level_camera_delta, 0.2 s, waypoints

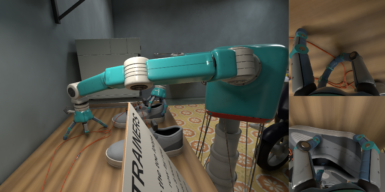R 47 310 698, -26 92 -31, 81 3 -59, 92, tips 0 -57 123, 59 0 123, 0 48 123, -54 0 123. L -285 362 577, -2 100 2, -50 -3 87, 0, tips 0 4 112, 88 0 115, 0 -5 112, -93 0 111. Base. Camera 364, -1 30 95, 100 3 0

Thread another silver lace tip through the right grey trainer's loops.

R500501500499500499485t500536495i453487492m496466492r548488486 L500492500500500500500t500481481i494500504m500526472r504500503 B500500500
